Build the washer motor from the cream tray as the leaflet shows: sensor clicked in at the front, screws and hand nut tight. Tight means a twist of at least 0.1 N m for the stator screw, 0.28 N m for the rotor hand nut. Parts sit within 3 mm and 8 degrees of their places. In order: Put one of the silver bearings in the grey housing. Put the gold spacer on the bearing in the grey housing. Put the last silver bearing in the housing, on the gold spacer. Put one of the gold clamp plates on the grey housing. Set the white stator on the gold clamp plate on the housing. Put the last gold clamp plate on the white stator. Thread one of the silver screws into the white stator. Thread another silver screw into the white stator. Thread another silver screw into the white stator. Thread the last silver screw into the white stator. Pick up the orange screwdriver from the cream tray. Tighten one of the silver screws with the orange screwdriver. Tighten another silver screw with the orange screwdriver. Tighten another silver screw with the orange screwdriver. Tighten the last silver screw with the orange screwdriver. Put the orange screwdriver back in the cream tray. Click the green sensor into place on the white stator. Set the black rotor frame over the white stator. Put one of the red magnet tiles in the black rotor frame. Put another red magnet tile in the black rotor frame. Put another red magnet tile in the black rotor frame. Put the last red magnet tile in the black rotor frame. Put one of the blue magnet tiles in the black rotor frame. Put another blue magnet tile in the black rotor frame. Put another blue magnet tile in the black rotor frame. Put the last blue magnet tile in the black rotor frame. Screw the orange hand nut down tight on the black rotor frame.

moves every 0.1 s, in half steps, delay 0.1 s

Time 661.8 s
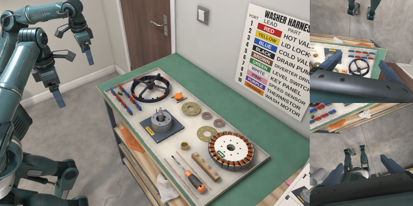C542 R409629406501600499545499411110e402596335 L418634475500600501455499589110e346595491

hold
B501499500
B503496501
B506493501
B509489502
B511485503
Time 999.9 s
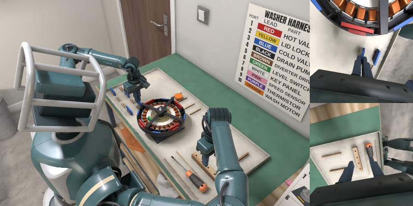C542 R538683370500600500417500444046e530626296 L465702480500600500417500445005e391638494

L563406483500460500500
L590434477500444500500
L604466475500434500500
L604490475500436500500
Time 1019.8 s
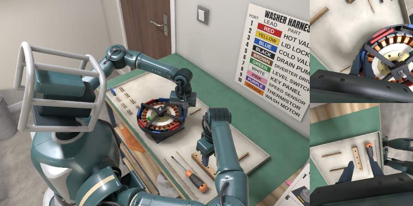C542 R538683370500600500417500444046e530625296 L519698441500600500402500520016e451632472

hold
hold
hold
hold
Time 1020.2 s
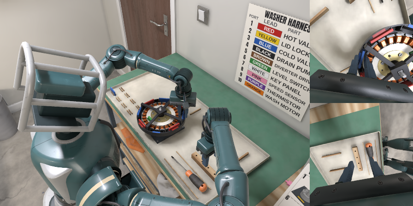C542 R538683370500600500417500444046e530625296 L519698441500600500402500520018e451632472

L499480502
L493460506500498500508
L471446522500492500500
L445446542500488500500
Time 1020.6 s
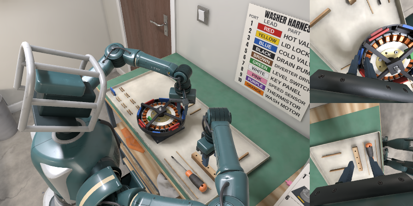C542 R538683370500600500417500444046e530625296 L518692442500600500402500519023e450630472

L421464564500482500500
L405486575500476500500e400488557
L397500580499474502500e388496555
L394500581499474502500e385504547
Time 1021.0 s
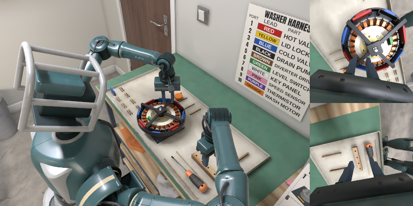C542 R538683370500600500417500444046e530625296 L501686456501600500400501504026e434626482

L393500583501474503500
L395500584502474501500
L395502584500474500500
L396502582499474502500
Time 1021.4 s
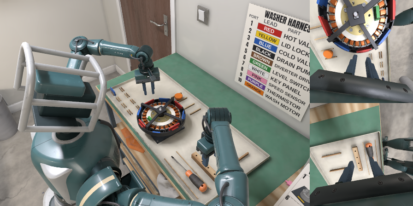C542 R538683370500600500417500444046e530626296 L478686473501600500401501485026e408629491

L395502584501474503500e388534503
L395500584501476503500
L393500583499476502500
L393502583499474502500
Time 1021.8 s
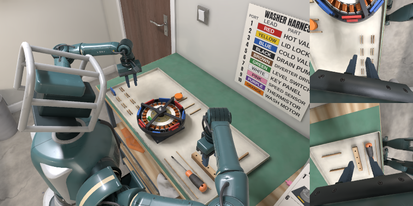C542 R538683370500600500417500444046e530626296 L456686490501600500405501467026e384637492

L393504583501474503500
L397512580501474503500
L409536572501478503500
L425562559501482503500
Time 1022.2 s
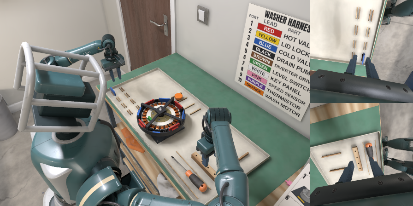C542 R538683370500600500417500444046e530626296 L435688507501600500413500450026e366650488

L451574538502488501500
L476574520502494501500
L492556509
L497538503
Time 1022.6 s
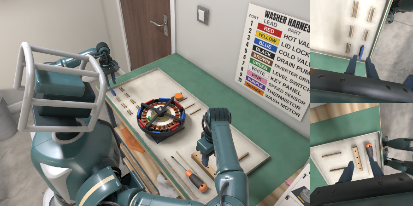C542 R538683370500600500417500444046e530626296 L426703514500600500417500444026e358657484

L500518500
L500506500
hold
hold
L500514500
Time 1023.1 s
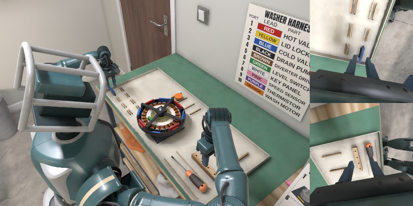C542 R538683370500600500417500444046e530626296 L426706514500600500417500444026e357658483

L500528500
L499532502498502499500
L499524502
L500514500500500500500
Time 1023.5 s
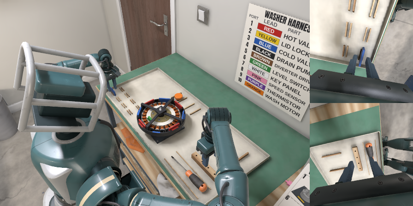C542 R538683370500600500417500444046e530626296 L426711515500600500417500445026e357658483

hold
hold
L500500500500500500474
hold
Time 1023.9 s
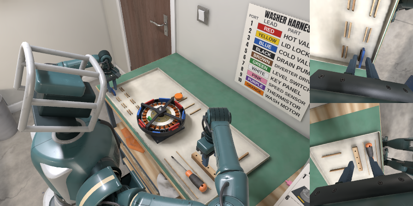C542 R538683370500600500417500444046e530626296 L426713515500600500417500445026e357658483

hold
hold
hold
hold
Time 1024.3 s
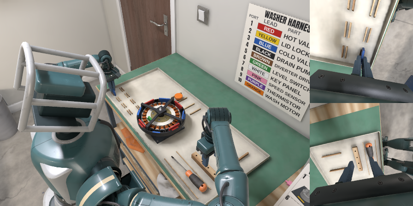C542 R538683370500600500417500444046e530626296 L426713515500600500417500445005e357658483

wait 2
L500480500
L500458500
L501428498
L501406498
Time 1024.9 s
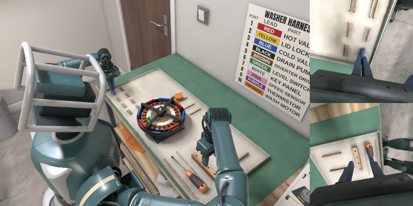C542 R538683370500600500417500444046e530626296 L426708515500600500417500445005e357658483

L504386495
L511386483500496500500
L534418451500488500500
L559458418499480502500
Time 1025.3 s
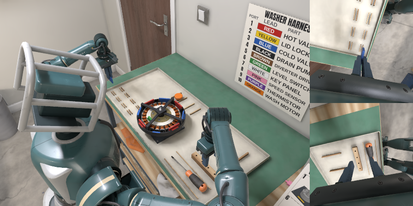C542 R538683370500600500417500444046e530626296 L427686513500600500417501444005e360654485

L571486400499476502500e537466516
L573496394498476499500e541458515
L573500394499476497500
L574502392498474499500
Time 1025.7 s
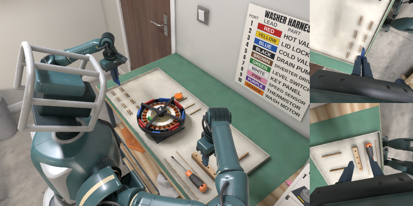C542 R538683370500600500417500444046e530625296 L440680494500600501427500431005e368647489

L574502392498474499500
L574500392500474500500e585440510
L574500392498474499500e595436501
L575500390499474497500e603436494
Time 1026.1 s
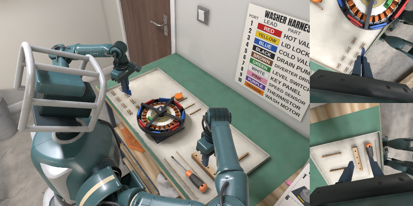C542 R538683370500600500417500444046e530626296 L455681471499600501441500419005e384636492

L575500390499474497500e611440484
L573502390498474499500e618444472
L575502390498474499500e619450461
L574500392499476497500e616458452
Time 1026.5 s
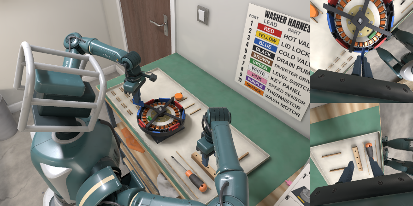C542 R538683370500600500417500444046e530625296 L470681448499600501458500409005e407622489

L571502395499476497500e609464444
L564510405498478499500e596474443
L549528430498484499500
L531546459499490497500
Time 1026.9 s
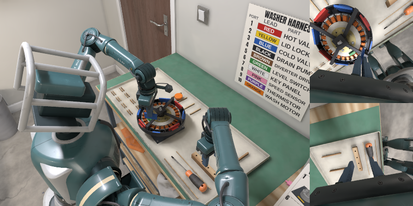C542 R538683370500600500417500444046e530626296 L484681427499600501474501403005e431614477

L514546482499494497500
L504534495
L502518501
hold
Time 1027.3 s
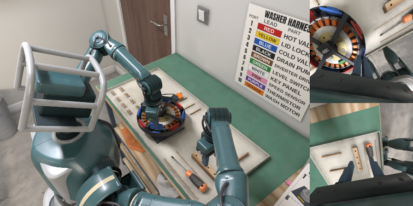C542 R538683370500600500417500444046e530626296 L488690421500600500479500402005e438616474

hold
L500500500
hold
L498502499
L498506499500498500500
L497508501
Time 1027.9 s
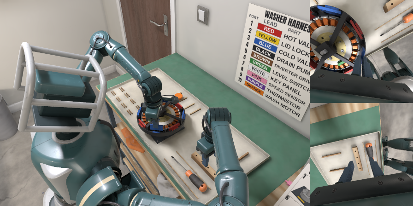C542 R538683370500600500417500444046e530626296 L488691421500600500479500402005e438617474

L500510500
L500510500
L500510500
L500510500
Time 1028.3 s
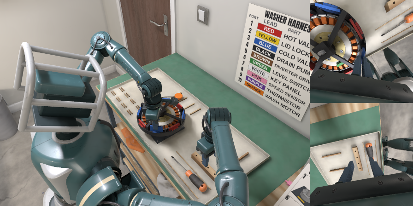C542 R538683370500600500417500444046e530626296 L488693421500600500480500402005e439617474

L500510500
L500510500
L500510500
L500510500
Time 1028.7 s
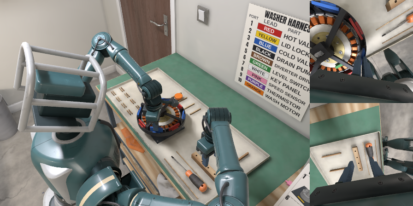C542 R538683370500600500417500444046e530626296 L488695421500600500480500402005e439618474

L500510500
L500510500
L500510500
hold
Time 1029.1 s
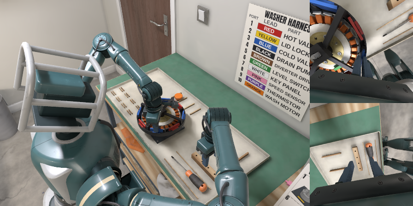C542 R538683370500600500417500444046e530626296 L488697421500600500480500402005e440619475

L500502500
hold
hold
L500500500500500500513
hold
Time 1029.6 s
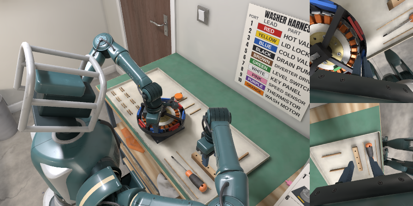C542 R538683370500600500417500444046e530626296 L488698421500600500480500402005e440620475

hold
hold
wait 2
L500482500
L502462505
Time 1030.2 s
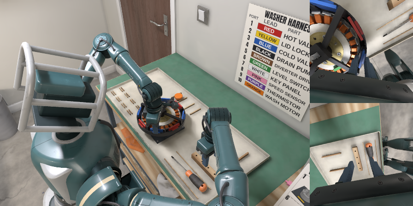C542 R538683370500600500417500444046e530626296 L488698421500600500480500402018e440620475

L510442524
L519436547499500502540e467482510
L532452579
L541478602
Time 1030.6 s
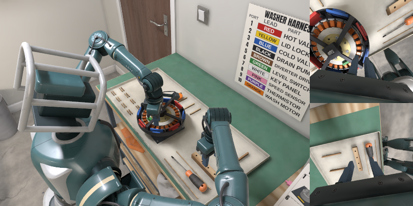C542 R538683370500600500417500444046e530626296 L490687426500600500480500402021e436616476

L545496615500500500500
L546500617
L547500615
L547502615
